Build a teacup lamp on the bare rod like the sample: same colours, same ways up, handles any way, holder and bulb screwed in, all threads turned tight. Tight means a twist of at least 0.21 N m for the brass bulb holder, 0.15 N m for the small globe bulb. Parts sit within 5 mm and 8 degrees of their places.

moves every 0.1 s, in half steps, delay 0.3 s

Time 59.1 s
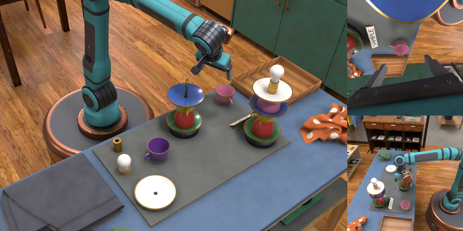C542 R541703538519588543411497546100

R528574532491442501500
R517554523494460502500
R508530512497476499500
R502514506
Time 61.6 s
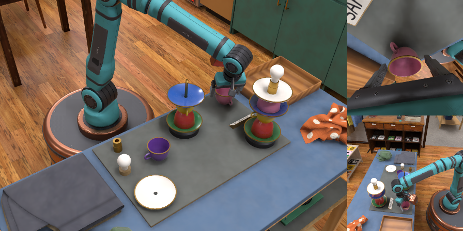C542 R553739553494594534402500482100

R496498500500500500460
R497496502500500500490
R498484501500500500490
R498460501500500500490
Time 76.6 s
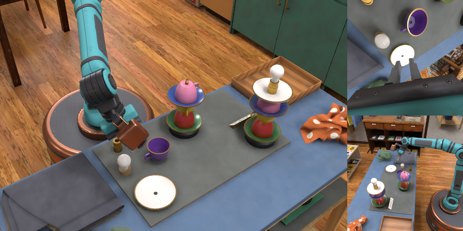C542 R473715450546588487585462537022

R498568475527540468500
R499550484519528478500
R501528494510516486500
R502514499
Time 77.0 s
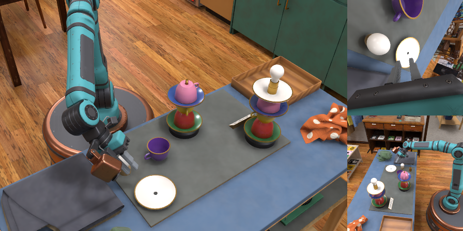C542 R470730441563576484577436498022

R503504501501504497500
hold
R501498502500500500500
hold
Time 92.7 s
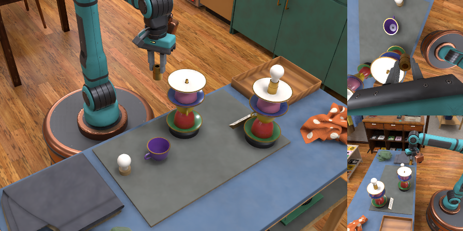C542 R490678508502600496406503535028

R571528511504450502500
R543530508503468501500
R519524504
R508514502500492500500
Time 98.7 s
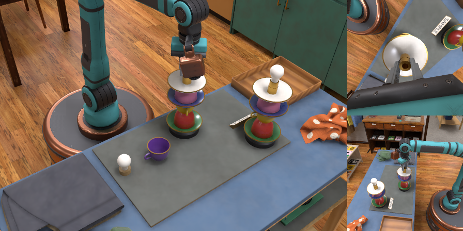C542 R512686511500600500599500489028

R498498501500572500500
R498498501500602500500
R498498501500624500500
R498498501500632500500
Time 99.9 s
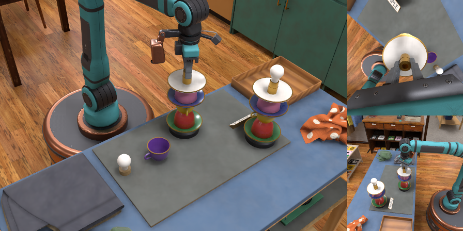C542 R512686511500600500507500400028

R498498501500594500500
R498498501500568500500
hold
hold
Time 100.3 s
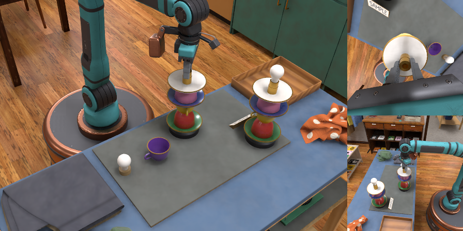C542 R512686511500600500471500404028

hold
hold
R498498501500500500510
hold
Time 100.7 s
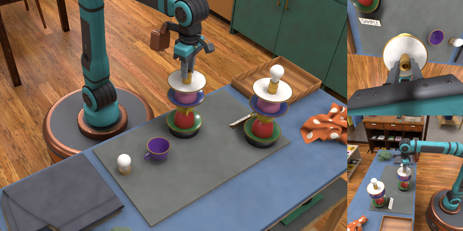C542 R512686511500600500444500417028

hold
hold
R498496501500496500500
R498496501500460500500
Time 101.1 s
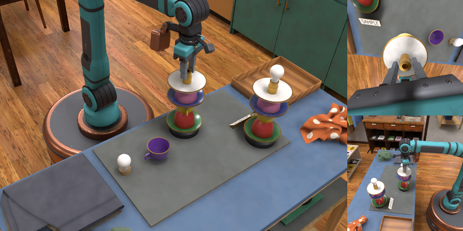C542 R512686511500600500444500417038

R498498501500416500500
R497498502500382500500
R497498502500368500500
R498498504500364500500
R499498503500364500500
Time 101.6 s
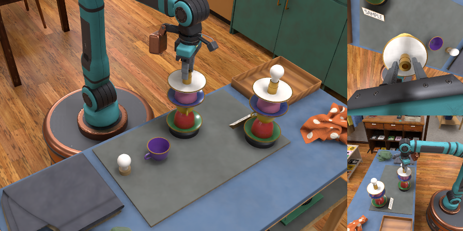C542 R512686511500600500470500405038

R498498501500364500500
R498498501500362500500
R498498501500362500500
R498498501499362498500
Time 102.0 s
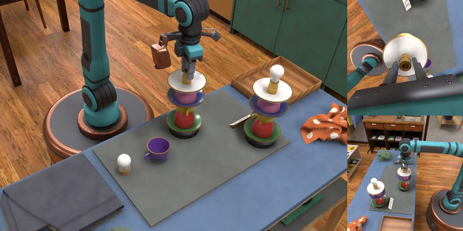C542 R512686511500600500547500412038

R498496501499364498500
R497496502502364499500
R497496502500364500500
R498498501500362500500
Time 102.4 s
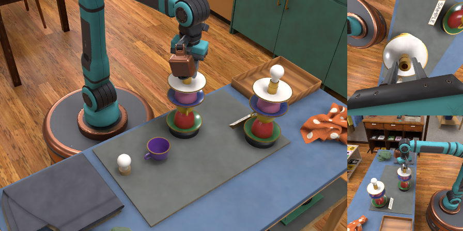C542 R512686511500600500596500473038

R498498501499362498500
R498498501502362499500
R498498501502364499500
R498498501500364500500
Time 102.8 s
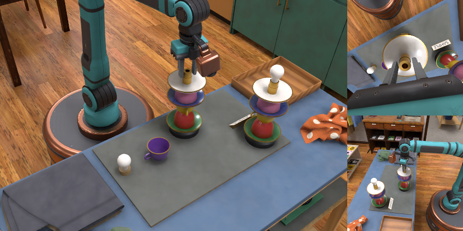C542 R512686511499600500586501551038

R498498501500364500500
R497498502500362500500
R498498501500362500500
R498498501500364500500
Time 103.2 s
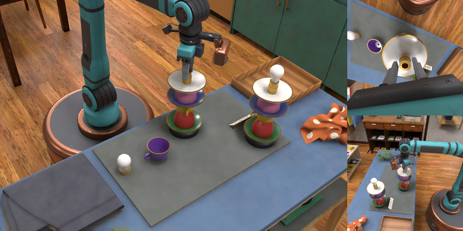C542 R512686511500600500523500597038

R498498501500364500500
R498498501500364500500
R498498501500362500500
R498496501501362502500
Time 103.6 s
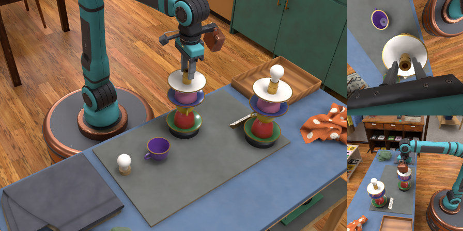C542 R512686511500600499446500584038

R498496501501362502500
R498498501501364502500
R498498501500380500500
R497498502500422500500
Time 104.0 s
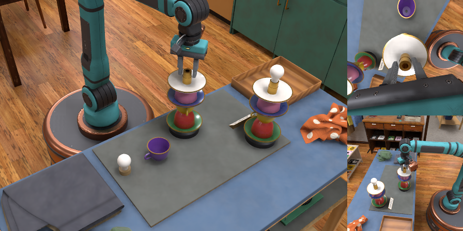C542 R512686511500600499402500519038

R497498502500462500462
R498498501
hold
hold
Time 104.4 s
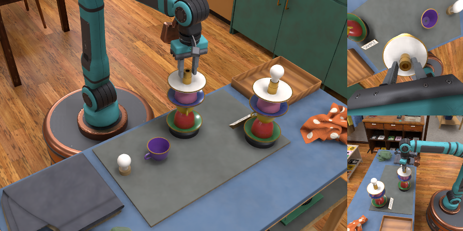C542 R512686511500600500409500458038

R498498501500518500500
R498498501500558500500
R498498501500598500500
R498498501500624500500
R498498501500634500500
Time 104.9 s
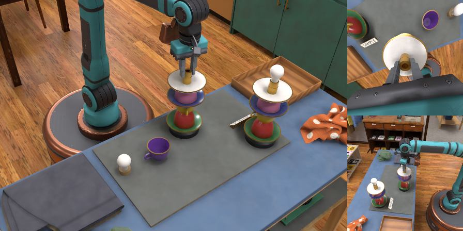C542 R512686511500600500409500458028

R498498501500636500500
R498498501500638500500
R498498501500638500500
R498498501500638500500
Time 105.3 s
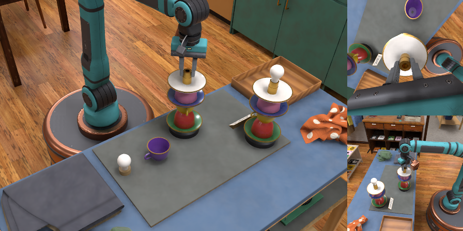C542 R512686511500600500402500520028

R498498501500636500500
R498498501500636500500
R498498501500636500500
R498498501500638500500
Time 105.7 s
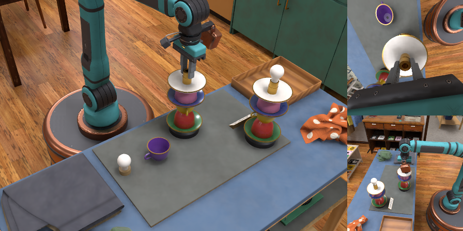C542 R512686511500600500447500585028

R498498501500638500500
R498498501500638500500
R498498501500636500500
R498498501500636500500
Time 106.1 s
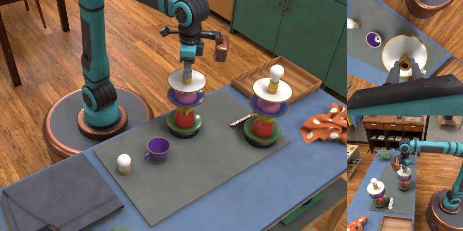C542 R512686511500600500524500597028

R498498501500636500500
R498498501500638500500
R498498501500638500500
R498498501500638500500
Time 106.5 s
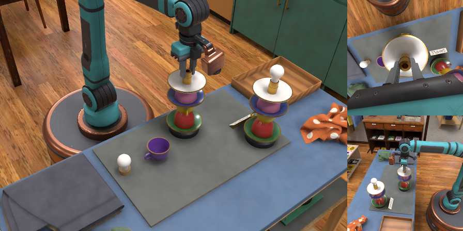C542 R512686511500600501586500550028

R498498501500636500500
R498498501500636500500
R498498501500636500500
R498498501500638500500
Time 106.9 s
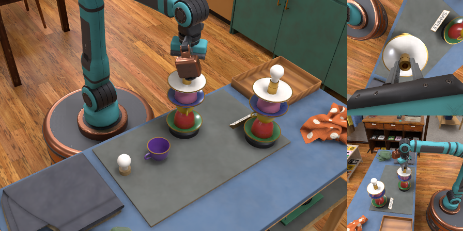C542 R512686511500600500596500472028

R498498501500638500500
R498498501501638502500
R498498501501636502500
R498498501500636500500
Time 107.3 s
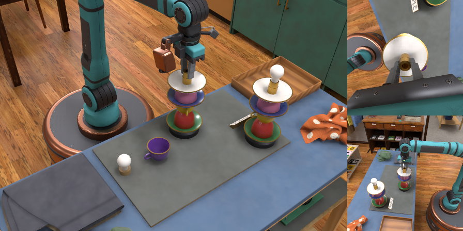C542 R512686511501600500547500412028

R498498501500604500500
R498498501500562500500
hold
hold
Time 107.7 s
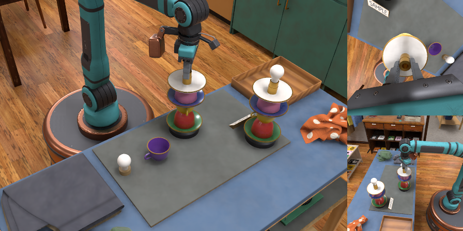C542 R512686511500600500469500405028

hold
hold
R498498501500500500510
hold
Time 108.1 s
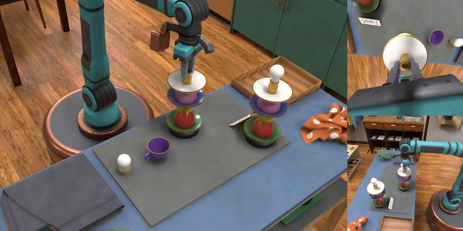C542 R512686511500600500445500417028

hold
hold
R498496501500486500500
R498496501500446500500
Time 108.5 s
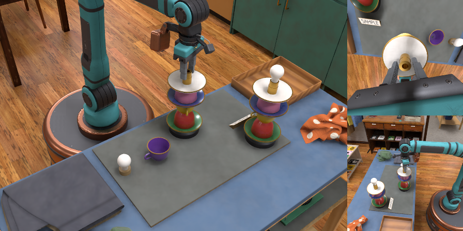C542 R512686511500600500445500417038

R498498501500406500500
R498498501500378500500
R499498503500366500500
R499498503500364500500
R497498502500362500500
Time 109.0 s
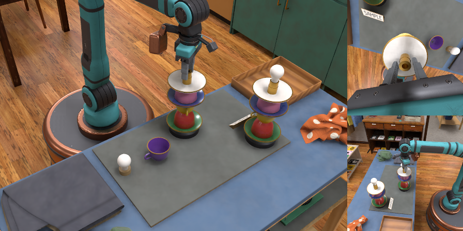C542 R512686511500600500467500406038

R497498502499362498500
R497498502499362498500
R498498501500364500500
R498498501500364500500
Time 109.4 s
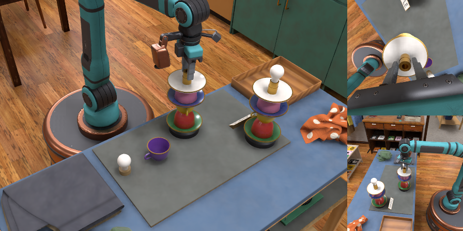C542 R512686511500600500544501410038

R498498501500364500500
R498496501500362500500
R498496501500362500500
R498498501502364499500
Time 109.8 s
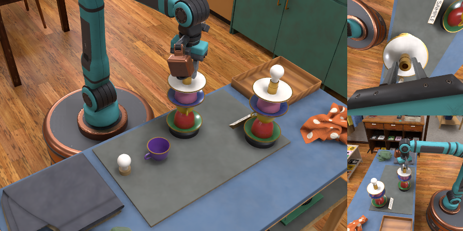C542 R512686511499600500595501469038

R498498501502364499500
R497498502501364497500
R497498502499362498500
R497498502499362498500
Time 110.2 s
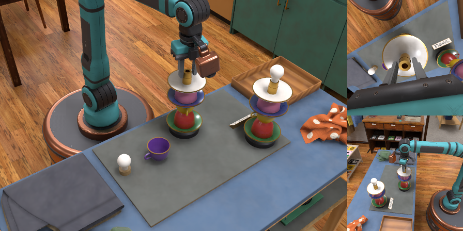C542 R512686511499600500588501548038

R498498501500362500500
R498498501500364500500
R498496501500364500500
R498496501500364500500
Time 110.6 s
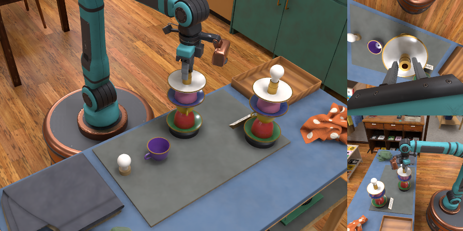C542 R512686511500600500527500596038

R498496501501362502500
R498498501501362502500
R498498501500364500500
R498498501500364500500
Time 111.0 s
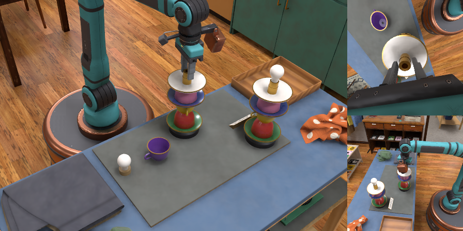C542 R512686511500600499449501586038

R498498501500364500500
R498498501500364500500
R498498501500390500500
R498498501500434500462
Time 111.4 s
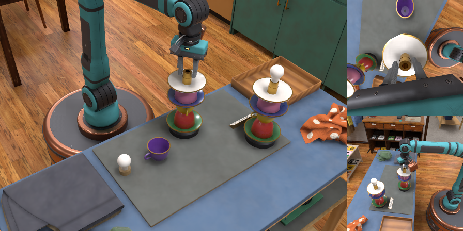C542 R512686511500600499403500523038

hold
hold
hold
hold
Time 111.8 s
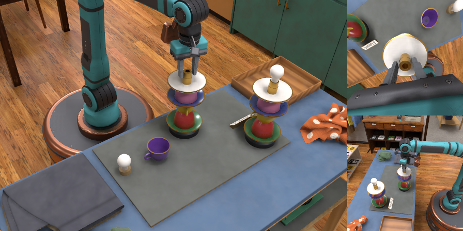C542 R512686511501600500409500458032

R498498501500528500500
R498498501500570500500
R498498501500608500500
R498498501500628500500
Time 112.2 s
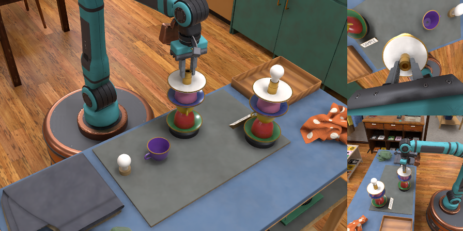C542 R512686511501600500410500456028

R498498501500636500500
R498498501500638500500
R498498501500638500500
R498498501500636500500
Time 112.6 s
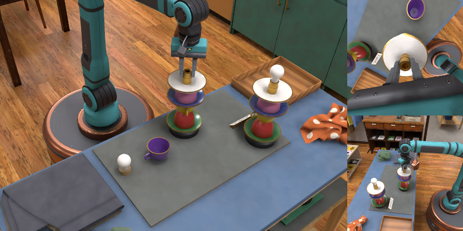C542 R512686511500600500401500515028

R498498501500634500500
R498498501500614500500
R498498501500584500500
R498498501500562500500
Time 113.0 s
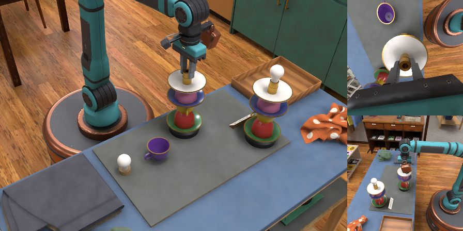C542 R512686511500600500443500582028

R498498501500550500500
R498498501500548500500
R498498501500546500500
R498498501500556500500
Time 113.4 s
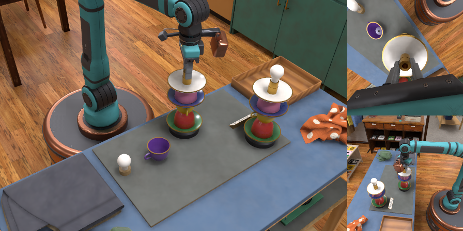C542 R512686511500600500490500599028

R498498501500584500500
R498498501500612500500
R498498501500628500500
R498498501500634500500
